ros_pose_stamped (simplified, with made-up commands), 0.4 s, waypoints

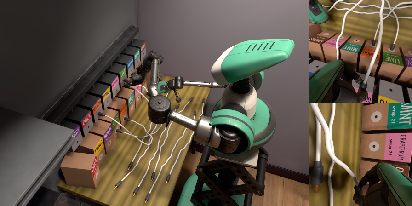R 527 -354 54, 31 -62 -72, 84 53 -10, 3, tips 15 35 124, 15 61 125, 6 44 64, -10 41 57, -21 40 52. L 598 -43 330, 75 56 -36, 0 55 84, 3, tips 15 -35 124, 15 -60 125, 6 -45 62, -10 -43 56, -22 -42 51. Base. Camera 45 981 1264, 27 -68 -68, -93 -36 0
right_pose: {position: {x: 0.5273, y: -0.3545, z: 0.0543}, orientation: {x: 0.433, y: 0.821, z: -0.218, w: 0.303}}
right_gripper: {position: 0.0029}
right_thumb: {thumb_x: 0.0147, thumb_y: 0.0347, thumb_z: 0.1239}
right_index: {index_x: 0.0154, index_y: 0.0611, index_z: 0.1253}
right_middle: {middle_x: 0.0065, middle_y: 0.0442, middle_z: 0.0643}
right_ring: {ring_x: -0.0100, ring_y: 0.0405, ring_z: 0.0571}
right_little: {little_x: -0.0213, little_y: 0.0403, little_z: 0.0519}
left_pose: {position: {x: 0.5979, y: -0.0432, z: 0.3302}, orientation: {x: 0.193, y: 0.803, z: 0.434, w: 0.361}}
left_gripper: {position: 0.0030}
left_thumb: {thumb_x: 0.0149, thumb_y: -0.0347, thumb_z: 0.1240}
left_index: {index_x: 0.0155, index_y: -0.0604, index_z: 0.1254}
left_middle: {middle_x: 0.0062, middle_y: -0.0451, middle_z: 0.0623}
left_ring: {ring_x: -0.0097, ring_y: -0.0430, ring_z: 0.0559}
left_little: {little_x: -0.0218, little_y: -0.0423, little_z: 0.0506}
base: {forward: 0.0000, left: 0.0000, turn_left: 0.000}

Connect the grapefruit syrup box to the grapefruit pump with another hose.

right_pose: {position: {x: 0.5396, y: -0.3456, z: 0.0700}, orientation: {x: 0.279, y: 0.878, z: -0.206, w: 0.331}}
right_gripper: {position: 0.0000}
right_thumb: {thumb_x: 0.0178, thumb_y: 0.0578, thumb_z: 0.1148}
right_index: {index_x: 0.0193, index_y: 0.0380, index_z: 0.1153}
right_middle: {middle_x: 0.0065, middle_y: 0.0455, middle_z: 0.0618}
right_ring: {ring_x: -0.0100, ring_y: 0.0425, ring_z: 0.0561}
right_little: {little_x: -0.0214, little_y: 0.0417, little_z: 0.0506}
left_pose: {position: {x: 0.5932, y: -0.0384, z: 0.3347}, orientation: {x: 0.192, y: 0.803, z: 0.434, w: 0.360}}
left_gripper: {position: 0.0000}
left_thumb: {thumb_x: 0.0159, thumb_y: -0.0527, thumb_z: 0.1170}
left_index: {index_x: 0.0194, index_y: -0.0406, index_z: 0.1175}
left_middle: {middle_x: 0.0069, middle_y: -0.0453, middle_z: 0.0618}
left_ring: {ring_x: -0.0107, ring_y: -0.0439, ring_z: 0.0549}
left_little: {little_x: -0.0215, little_y: -0.0424, little_z: 0.0506}
